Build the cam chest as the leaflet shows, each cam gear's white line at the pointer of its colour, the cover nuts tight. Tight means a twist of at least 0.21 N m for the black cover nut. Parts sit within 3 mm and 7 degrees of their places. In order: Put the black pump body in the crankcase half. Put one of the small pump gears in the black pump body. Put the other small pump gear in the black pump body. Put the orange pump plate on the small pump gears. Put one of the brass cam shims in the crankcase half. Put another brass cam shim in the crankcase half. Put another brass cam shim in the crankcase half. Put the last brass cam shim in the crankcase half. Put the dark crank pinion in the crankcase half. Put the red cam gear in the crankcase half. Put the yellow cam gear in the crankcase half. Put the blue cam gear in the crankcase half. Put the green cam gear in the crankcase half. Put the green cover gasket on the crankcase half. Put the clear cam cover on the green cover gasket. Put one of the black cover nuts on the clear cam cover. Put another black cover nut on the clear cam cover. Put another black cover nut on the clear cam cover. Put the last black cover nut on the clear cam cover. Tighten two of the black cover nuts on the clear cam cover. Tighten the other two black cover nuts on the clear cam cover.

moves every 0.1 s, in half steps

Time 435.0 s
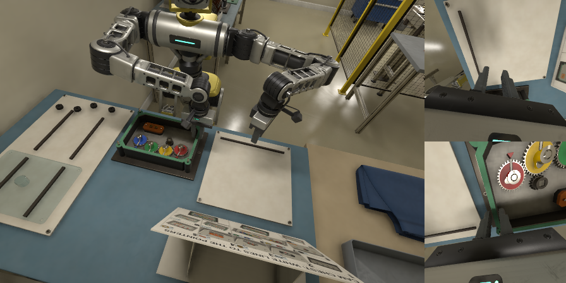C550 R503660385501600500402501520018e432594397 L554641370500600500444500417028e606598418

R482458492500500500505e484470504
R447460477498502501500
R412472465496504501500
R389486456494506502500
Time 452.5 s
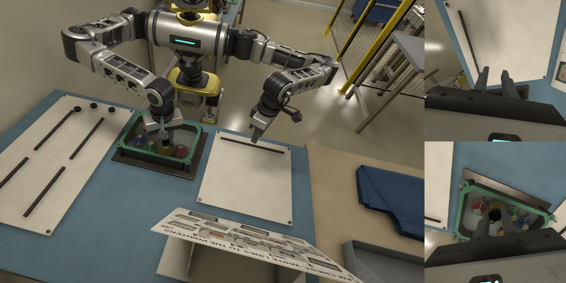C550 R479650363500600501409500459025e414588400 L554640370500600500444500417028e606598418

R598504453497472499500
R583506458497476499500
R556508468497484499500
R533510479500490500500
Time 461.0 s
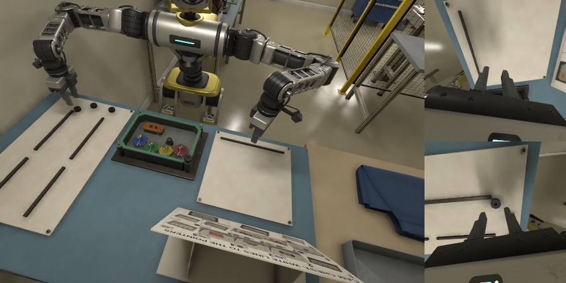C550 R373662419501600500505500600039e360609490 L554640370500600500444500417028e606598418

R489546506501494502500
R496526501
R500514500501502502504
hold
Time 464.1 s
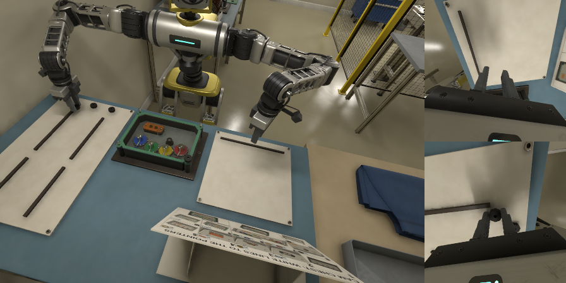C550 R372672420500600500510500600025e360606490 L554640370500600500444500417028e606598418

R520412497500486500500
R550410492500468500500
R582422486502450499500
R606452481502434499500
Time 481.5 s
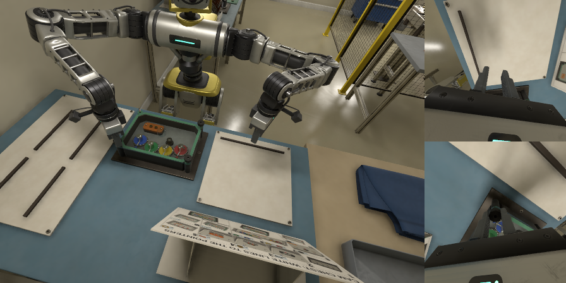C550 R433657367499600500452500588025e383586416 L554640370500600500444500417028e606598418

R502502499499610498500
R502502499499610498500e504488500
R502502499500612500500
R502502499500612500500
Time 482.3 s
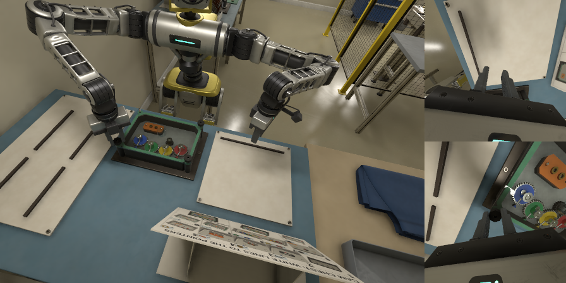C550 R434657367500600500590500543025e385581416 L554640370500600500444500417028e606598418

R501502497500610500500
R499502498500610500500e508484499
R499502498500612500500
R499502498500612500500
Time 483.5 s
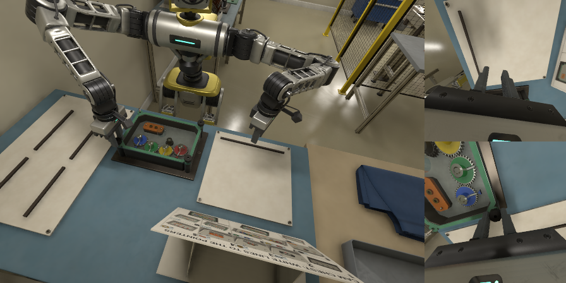C550 R434657367500600500467500406025e389573416 L554641370500600500444500417028e606598418

R500500500500530500500
hold
hold
R501500502500500500515
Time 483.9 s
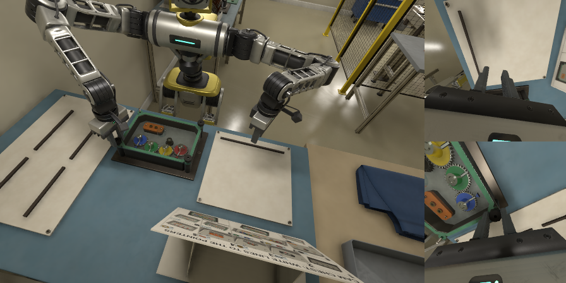C550 R434657367500600500454500411025e390573416 L554641370500600500444500417028e606598418

R501500502500500500508
hold
hold
R498496501500498500500
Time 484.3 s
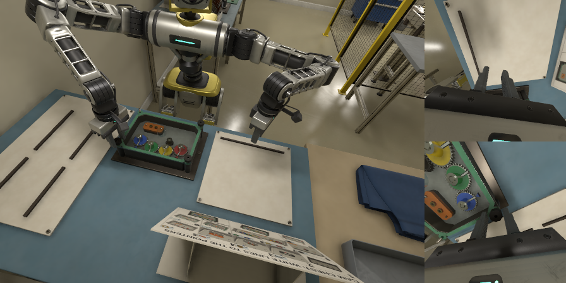C550 R434657367500600500454500411033e390573416 L554641370500600500444500417028e606598418

R497482503500492500500
R495466510500482500500
R486470531500454500504
R475484552500424500500
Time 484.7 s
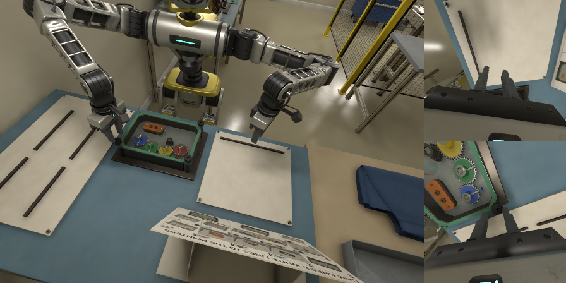C550 R432652371500600500471500404035e386571420 L554641370500600500444500417028e606598418

R466496564500402500500
R467500570500392500500
R465500573501388502500
R465500573501388502500
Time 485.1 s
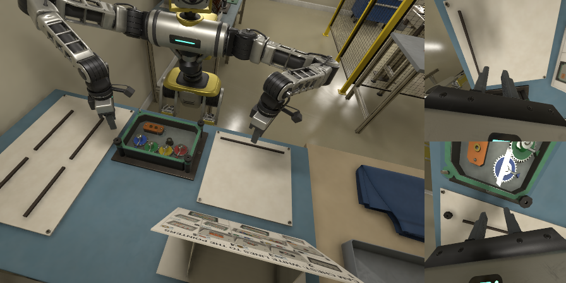C550 R425651385500600500545500411037e374574432 L554641370500600500444500417028e606598418

R465500573500388500500
R465500573502386499500
R464500574503386501500
R463500572501388502505
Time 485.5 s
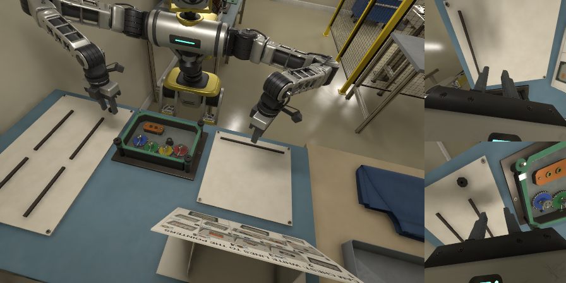C550 R418651401500600500597500474037e364581447 L554641370500600500444500417028e606598418

R465500573500388500500
R465504573500388500500
R466516568500392500500
R469534559501400502500
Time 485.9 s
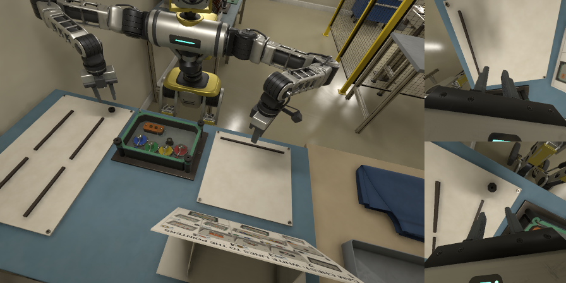C550 R411652414500600499590500544042e358593466 L554641370500600500444500417028e606598418

R477558541503426501500
R483572523503454501503
R492564512500476500500
R498544507500492500495
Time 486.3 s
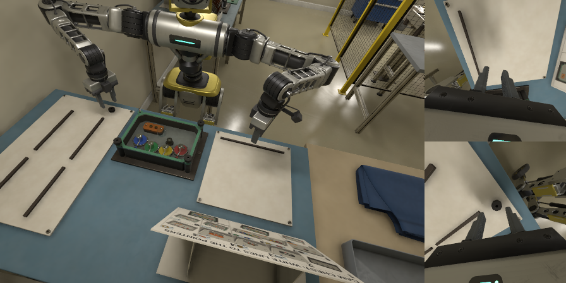C550 R406664422500600500559500581045e357600474 L554641370500600500444500417028e606598418

R500524506
R501512504
hold
R500500500
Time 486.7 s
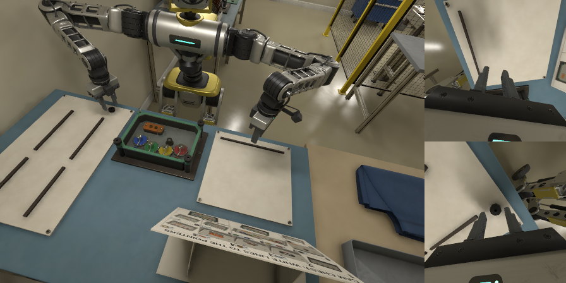C550 R407669423500600500558500582040e357600474 L554641370500600500444500417028e606598418

hold
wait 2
R500510500500504500500
R501522502500506500500
R499526503500506500500
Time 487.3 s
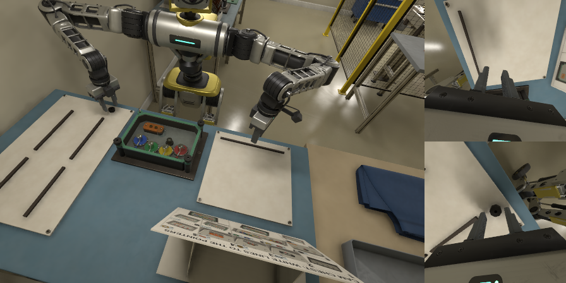C550 R407671423500600500560500580040e357600473 L554641370500600500444500417028e606598418

R499524503
R501516502
R500508500e499506498
Re498506501
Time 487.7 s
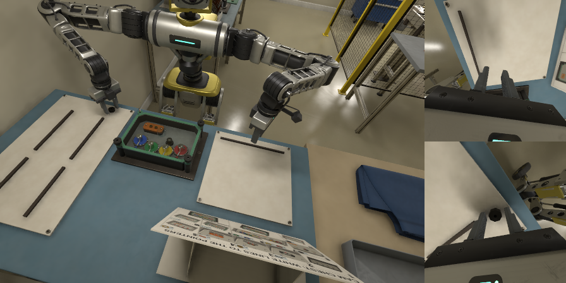C550 R406675424500600500561500579040e357601473 L554641370500600500444500417028e606599418

R500500500
hold
R500500500500500500479
hold
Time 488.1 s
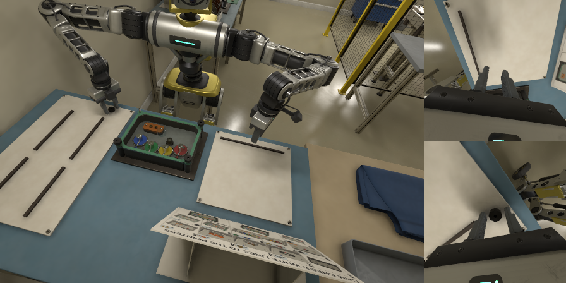C550 R406675424500600500561500579038e357601473 L554641370500600500444500417028e606599418

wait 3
R500500500500500500492
hold
hold
R501482497 L490500497500482500500
R500458496 L476500494500460500505
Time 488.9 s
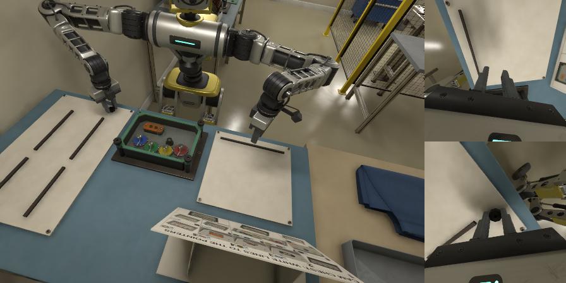C550 R406675424500600500561500579025e357601473 L553641370500600500445500416028e606599417

R501432491500494500500 L462500489500434500500
R505414485500482500500 L449500485500414500500
R517410483500452500500 L440500482500400500500
R530418484500420500500 L435500482500390500500e460488451
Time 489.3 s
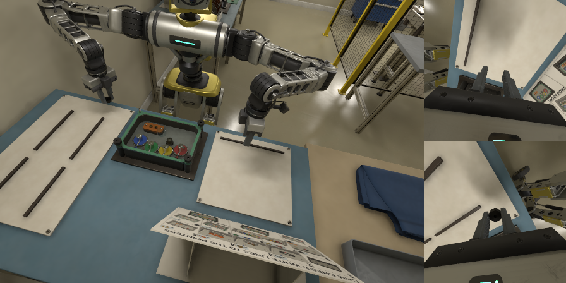C550 R408657421500600499547500588025e357598472 L543641367500600500505500400033e600598408

R539448485501402502500 L434500482498386501500
R542480486503394501500 L434500482498384501500
R542496486502392499500 L433500480501384502500
R542500486499392498500 L433500480501384502504
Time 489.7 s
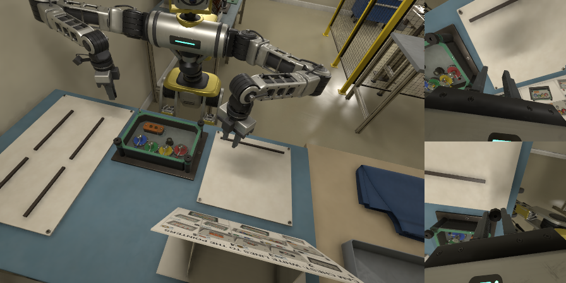C550 R417650418499600500473499596025e358592460 L528641363500600500578500437033e590597398

R543500490499392498500 L434500482500386500500e449486461
R542500493500394500500e518476446 L434500482500386500500
R542500493500394500500e519476448 L433500480500384500500
R543500490500392500500e519478448 L434500482498384501500
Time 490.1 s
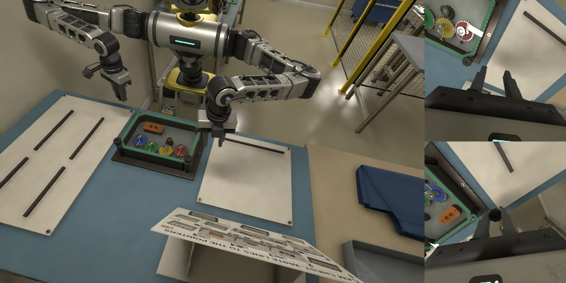C550 R426650416499600500412500548025e362587449 L514640359500600500598500517037e578594390

R543500488502392499500 L434502482498386501500
R542500486502392499500 L435506482498390501500
R541500485499392498500 L442524483501400502500
R539500485499396498500e528490455 L452538486501414502500
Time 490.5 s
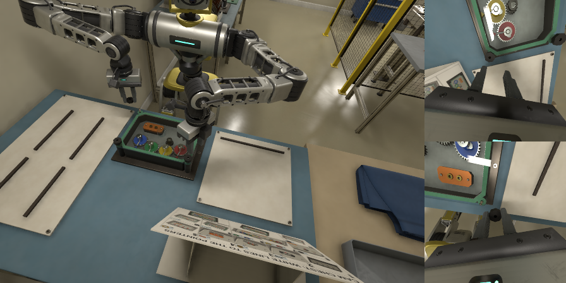C550 R435650413500600500405500470025e367585437 L500643356500600500556500583037e566593384

R537502486500404500500 L469542492500446500500
R532506488500418500500 L487536499498478501500
R522510492500442500500 L497524499
R513512495499464498500 L500512500
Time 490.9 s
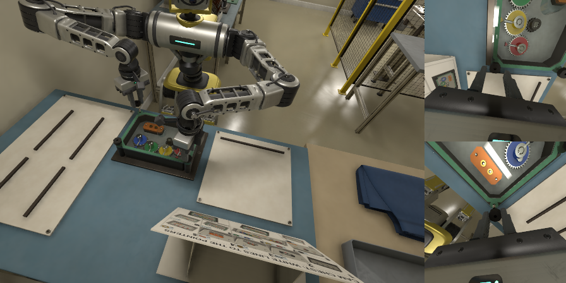C550 R442651411500600500438500422025e373585429 L496650354500600500534500594037e563597383

R506510498499482498500 L500504500500500500500
R502504499500492500500
hold
hold
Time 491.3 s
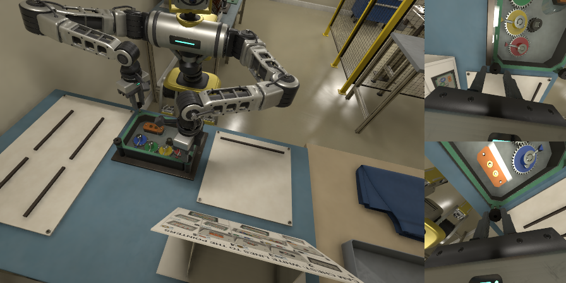C550 R442652410500600500445500416025e373586428 L496651354500600500534500594037e563597383

hold
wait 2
R500504500500490500500
R500506500500478500500
R500510500500476500500e501500497
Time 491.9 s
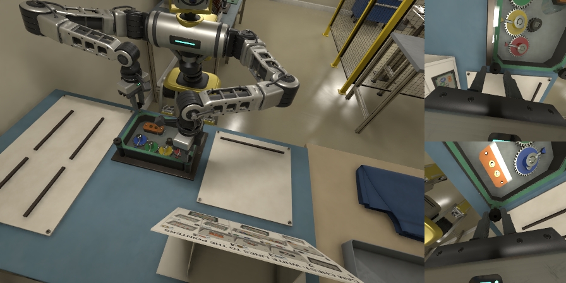C550 R442653410500600500450500414025e373586427 L496651354500600500534500594037e563597383

R500512500500478500500
R501516502
R501520502498496501500
R500514500
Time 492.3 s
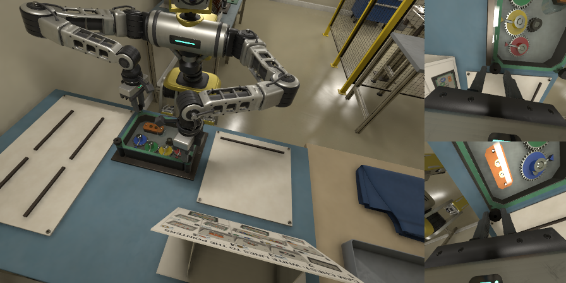C550 R442656410500600500461500408025e374587427 L496651354500600500534500594037e563597383

hold
R501504502502500499500
hold
R501504502502508499500
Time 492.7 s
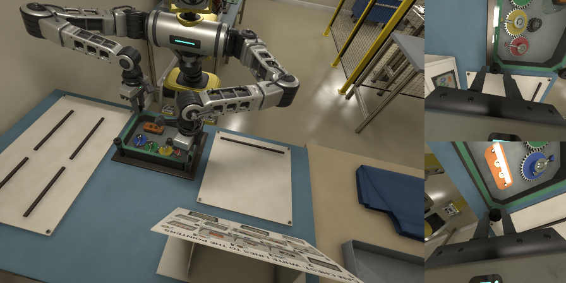C550 R443657410500600499461499408025e374587426 L496651354500600500534500594037e563597383

R500504500502544499500
R500504500502586499500
R500504500502606499500e500496500
R500504500502610499500
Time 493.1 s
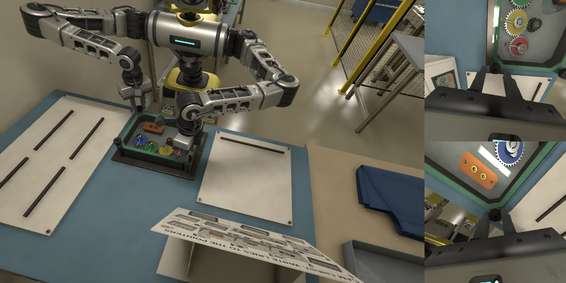C550 R442657410499600500415499447025e374587426 L496651355500600500534500594037e563597383

R500502500502610499500
R500502500499612498500e501496502
R500502500500612500500
R500502500500610500500
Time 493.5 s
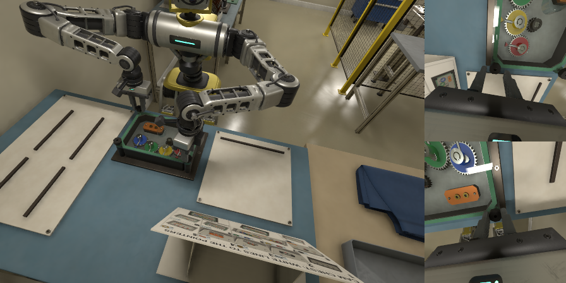C550 R442657410499600500403499524025e374586426 L496651355500600500534500594037e563597383

R500502500499610498500e499498503
R500502500499610498500
R500502500499612498500
R500502500499612498500e501492504
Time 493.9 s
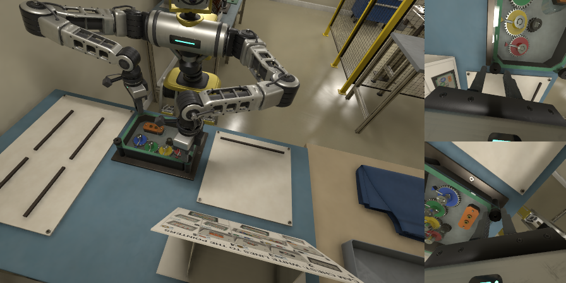C550 R442657410500600500451500587025e374586427 L496651354500600500534500594037e563597383

R500502500500610500500
R500502500500610500500
R500502500499612498500
R502502499500610500500
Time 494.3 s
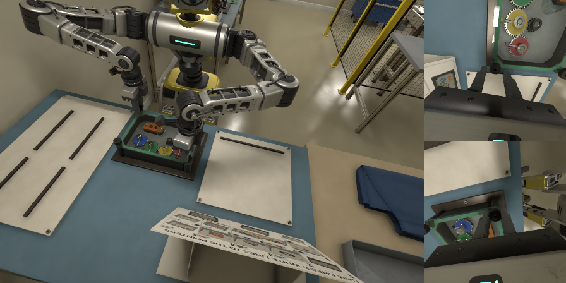C550 R442657410500600500529500596025e374585427 L496651354500600500534500594037e563597383

R502502499500610500500e504490499
R502502499500610500500
R500502500500610500500
R500502500498612501500
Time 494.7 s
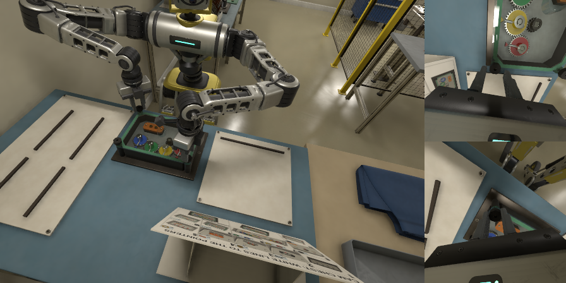C550 R442657411500600500589500546025e374584427 L496651354500600500534500594037e563597383

R500502500500612500500e504494499
R500502500500610500500
R500502500500610500500
R500502500500610500500e502496499
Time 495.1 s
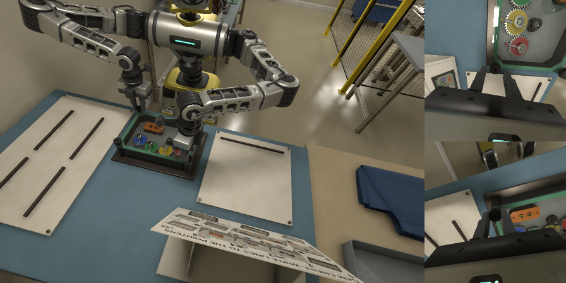C550 R442657411500600500595500467025e374583427 L496651354500600500534500594037e563597383

R500502500500610500500
R500502500500610500500
R500502500500610500500e504490500
R500502500500604500500
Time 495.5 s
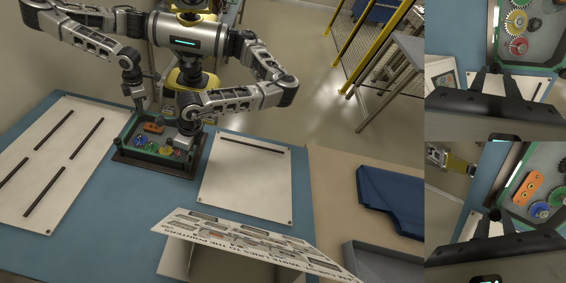C550 R442657410500600500542500409025e375581427 L496651355500600500534500594037e563597383

R500502500500584500500
R500502500500558500500
R500502500500530500500
hold
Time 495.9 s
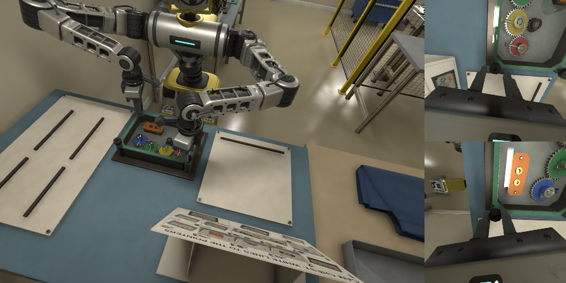C550 R443657410500600500508500400025e375581427 L496651354500600500534500594037e563597383

R498502501500502500500
hold
R498502501500500500515 L500502500
R500502500500496500508 L500512500
R500502500500484500500 L500522500
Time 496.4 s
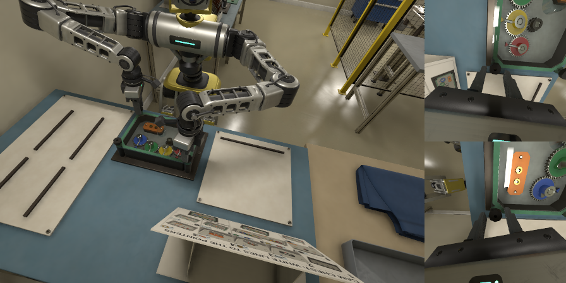C550 R442657411500600500508500400040e375581427 L496652354500600500534500594037e563598383

R500500500500448500500 L502526499
R500498500500410500500e500500500 L500522500
R500500500500392500500 L500516500
R500500500500388500500 L500510500500500500482
